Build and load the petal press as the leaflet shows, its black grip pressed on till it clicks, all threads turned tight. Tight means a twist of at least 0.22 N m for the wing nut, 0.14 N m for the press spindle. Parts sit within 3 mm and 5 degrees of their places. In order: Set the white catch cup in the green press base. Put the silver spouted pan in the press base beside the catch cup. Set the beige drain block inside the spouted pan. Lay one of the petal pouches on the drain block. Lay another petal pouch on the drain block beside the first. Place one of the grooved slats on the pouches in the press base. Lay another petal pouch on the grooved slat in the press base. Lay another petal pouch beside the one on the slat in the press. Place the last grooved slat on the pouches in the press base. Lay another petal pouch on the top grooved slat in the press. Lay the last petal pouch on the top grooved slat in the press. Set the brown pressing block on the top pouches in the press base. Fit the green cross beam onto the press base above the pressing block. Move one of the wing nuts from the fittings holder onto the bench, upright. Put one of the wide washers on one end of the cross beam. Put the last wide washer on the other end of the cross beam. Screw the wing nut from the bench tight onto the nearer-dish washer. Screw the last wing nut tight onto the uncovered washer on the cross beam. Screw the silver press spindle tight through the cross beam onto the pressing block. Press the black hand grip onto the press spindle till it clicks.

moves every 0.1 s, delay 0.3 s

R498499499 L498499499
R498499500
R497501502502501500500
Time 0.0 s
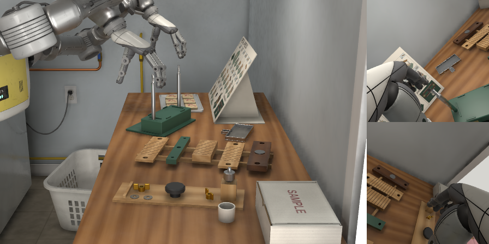C518 R468591624500600500595500468104t509490633i525612635m507613635r489613631e411546551 L481598759500600500405500532104t509510633i525388635m507387635r489387631e398598808

R495504505505502501500e501504499 L499498500
R492507508509503503500e499504496
R489509511513505504500e499505496
R485510514517508506500e499507496
R481512518520510508500e498508494
R478512521523512511500e498510493
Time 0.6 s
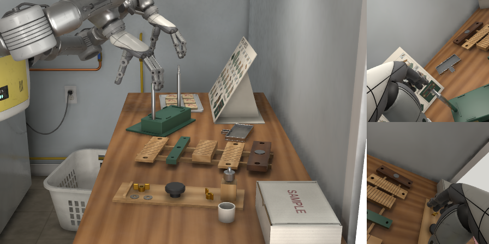C518 R466593627497600509593506465104t509490633i525612635m507613635r489613631e411547551 L481598759500600500405500532104t509510633i525388635m507387635r489387631e398598808

R475511523525515514500e498511493
R473508525528519517500e497513491
R471506527530523520500e496514490
R470502527531526524500e495515489
R470498526531529529500e494515488
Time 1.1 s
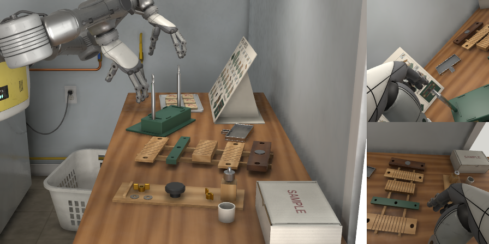C518 R454599641486584552577542453104t509490633i525612635m507613635r489613631e409552546 L481598759500600500405500532104t509510633i525388635m507387635r489387631e398598808

R471492525532533534500e493517487
R475487523532537540500e493518488
R480480521532539545500e492519487
R487473519532541550500e491517487
R497465516533543556500e490514487
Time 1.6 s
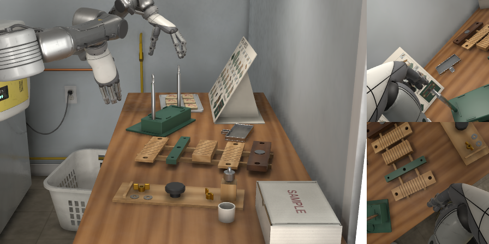C518 R440595657496536593514592464104t509490633i525612635m507613635r489613631e406559540 L481598759500600500405500532104t509510633i525388635m507387635r489387631e398598808

R511454512536545560500e490512488
R527445506539545561500e491510490
R541440497540544558500e492505492
R551443487538542553500e494502494
R557449477537541548500e495499496
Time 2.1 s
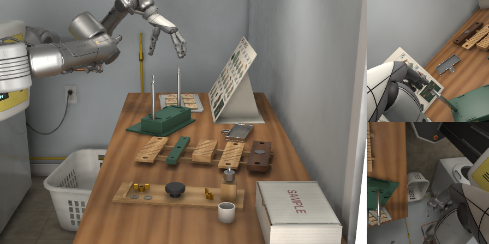C518 R443577664548504588433567533104t509490633i525612635m506613635r489613631e402563535 L481598759500600500405500532104t509510633i525388635m507387635r489387631e398598808

R558460468535540545500e496498497
R555474460533540543500e497497498
R549487454531539541500e497497498
R541500451529539540500e497496498
R532511450526538539500e498496499
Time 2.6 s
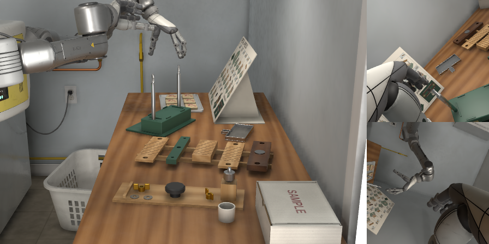C518 R475553650587532538476461589104t509490633i525612635m506613635r489613631e398559533 L481598759500600500405500532104t509510633i525388635m507387635r489387631e398598808

R521520450523538537500
R511526451520537535500
R502529454517535532500e497492500
R493530458514533530500e499495501
R486530461510531528500e499494501
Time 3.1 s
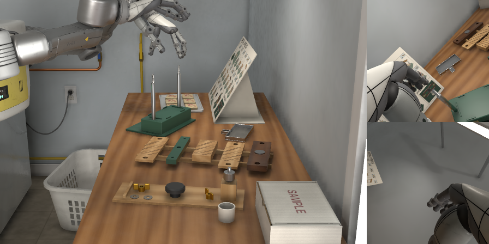C518 R489562625564576510563441550104t509490633i525612635m506613635r489613631e395555532 L481598759500600500405500532104t509510633i525388635m507387635r489387631e398598808

R481528465507529525500e499493501
R478524469504526522500e499491502
R476520473502523520500e500493502
R477516477501520517500
R478513482500516514500
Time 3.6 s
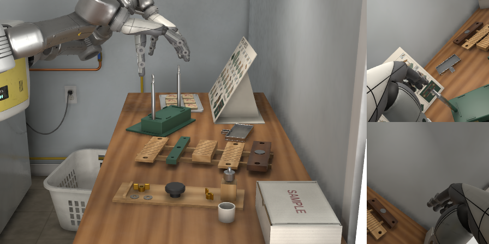C518 R481579606525597503597475498104t509490633i525612635m506613635r489613631e394553531 L481598759500600500405500532104t509510633i525388635m507387635r489387631e398598808

R481510485499513511500
R485506489499510509500
R489503492499507506500
R493501495499503503500e502502501
hold
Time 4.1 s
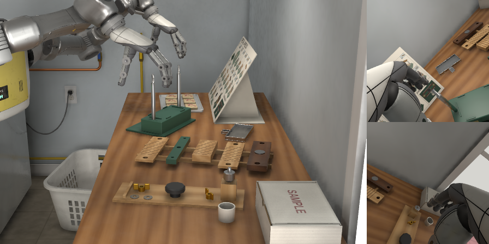C518 R471586597503600501596497471104t509490633i525612635m506613635r489613631e393550531 L481598759500600500405500532104t509510633i525388635m507387635r489387631e398598808

hold
hold
hold
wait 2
R497499499
hold
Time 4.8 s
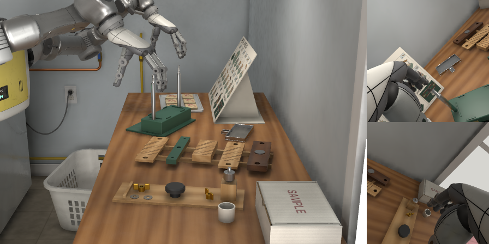C518 R469586596500600500595500468104t509490633i525612635m506613635r489613631e393550531 L481598759500600500405500532104t509510633i525388635m507387635r489387631e398598808

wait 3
Rr500496501
Rr499475499
Ri501500500r499439478
Rr500438450
Rr502465445
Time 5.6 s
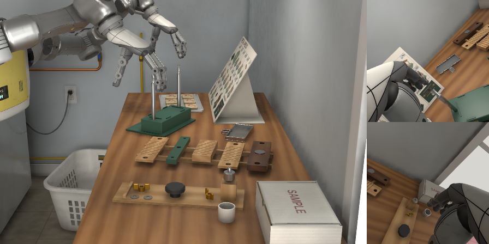C518 R469586596500600500595500468104t509490633i525612635m506613635r489610632e392550531 L481598759500600500405500532104t509510633i525388635m507387635r489387631e398598808

Rr502492465
Rr501501489
Rr500500497
R501501497500499500500t501504501i500497501m500498500 L501500497
R509509492498494501500t501508501i500494501m500494500 L507504490
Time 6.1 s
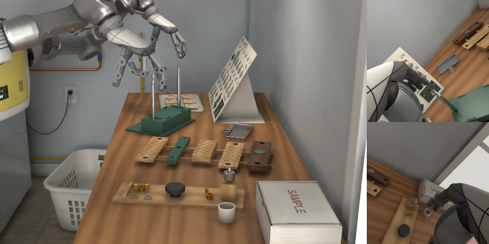C518 R469586596500600500595500468104t509490633i526612635m506613635r489544573e392550531 L481598759500600500405500532104t509510633i525388635m507387635r489387631e398598808

R520519485496489501500t502510500i500491500m500491500r500500499 L514509483
R531529477494483501500t502510500i500490500m500490500 L522514475
R537535472493479501500t502510500i500491499m500490500 L525516472
R539538470492477500500t502510500i500491500m500489500 L520513475
R539539470492477499500t502510500i500490500m500489500e504522499 L513508483
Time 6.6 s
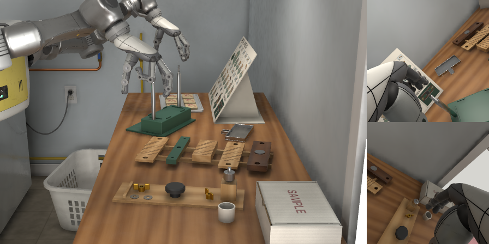C518 R476593590499600495598500482085t511501634i526602636m506603635r489544571e393555530 L487602753499600500405499532104t509510633i525388635m507387635r489387631e402595808

R538538470491477498500t501504500i500490500m500489500e506522501 L505503492
R538537470491477497500t501503500i500496500m500495500e508523503
R539538470492477496500t500499500m501500500e510525505
R539539469493477496500t500508500i500497500m500497500r500500499e512524508
R538540469493477496500t500501500i500498500m500498500r500499500e513523510 L499499499
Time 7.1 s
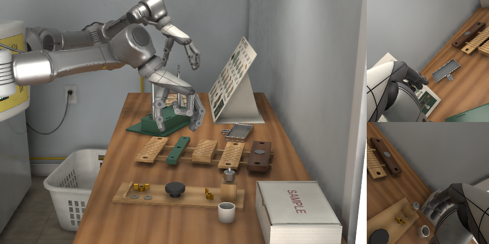C518 R497613575503598480598501522059t512513634i526587636m506587635r489544571e396567530 L493606746499600500405499532104t509510633i525388635m507387635r489387631e407591806

R537540469493478495500t500502500r500500501
R534539472493479494500r500500501
R528537477494483494500
R517532485497489496500
R507523493499495498500
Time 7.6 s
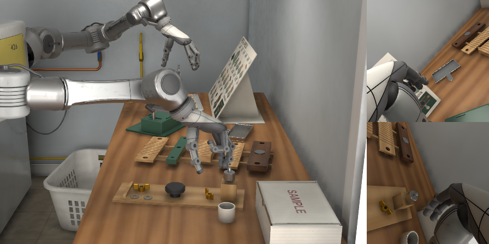C518 R517633559518594473582501558054t513516634i526586636m507586635r489543572e403578536 L493606745500600500405500532104t509510633i525388635m507387635r489387631e407592806

R501511499
R499502500
hold
hold
hold
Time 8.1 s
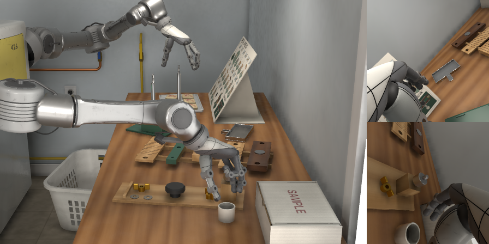C518 R523643555524593472575500566054t513516634i526586636m507586635r489543572e406584539 L493606746500600500405500532104t509510633i525388635m507387635r489387631e407592806

hold
L498498499
L498497499
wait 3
R499505497
R499512495
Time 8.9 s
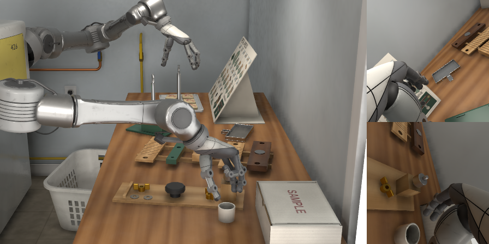C518 R523643555524593472575500566054t513516634i526586636m507586635r489543572e406584539 L493606745500600500405500532104t509510633i525388635m507387635r489387631e407591806

R499521496 L498499499
R499525498
R499521499
R498513499
R498505500e502500503
Re503499503
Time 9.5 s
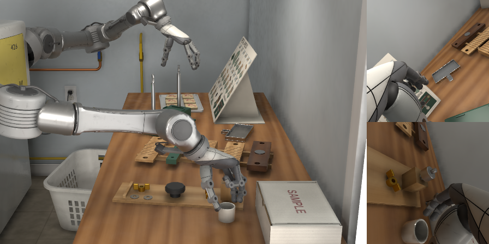C518 R523651554524593472575500566054t513516634i526586636m507586635r489543572e407589540 L493606745500600500405500532104t509510633i525388635m507387635r489387631e407591806

hold
hold
Rt500502500i500498500m500498500
Rt501505500i500495500m500495500
Ri500495500m500495500
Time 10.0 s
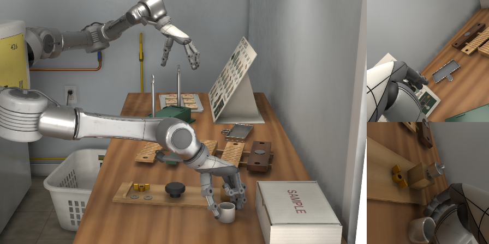C518 R523654554524593472575500566054t513516634i526586636m507586635r489543572e407590541 L493606745500600500405500532104t509510633i525388635m507387635r489387631e407591806

Rt501504500i500495500m500495500
Rt501504500i500494500m500495500
Ri500494500m500495500
Rt501504500i500494500m500495500
Rt500499500i500499500m500495500
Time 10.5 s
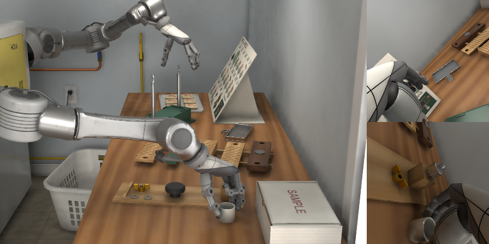C518 R523654554524593472575500566041t514522634i526578636m507579635r489543572e407590541 L493606745500600500405500532104t509510633i525388635m507387635r489387631e407591806

Rt500501500i500498500m500499500
Rt500506499i500496499m500499499r500500499
Rt501511498i499494498m500498498r500500497
Rt501510499i499495499m500497499
R499498500r500500497
R499493500r500500497
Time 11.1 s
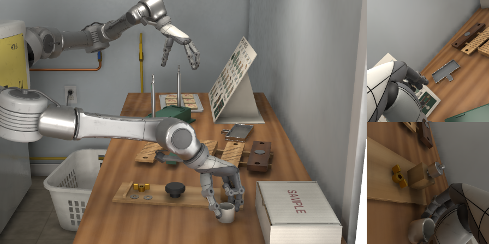C518 R523654554524593472575500566037t514522634i526575636m507575635r489543571e407590541 L493606745500600500405500532104t509510633i525388635m507387635r489387631e407591806

R498486501t501508499i499494499m500496499r500500497
R495477503t500508499r500500497
R490472507
R478471519t501509498r500501497
R466476531
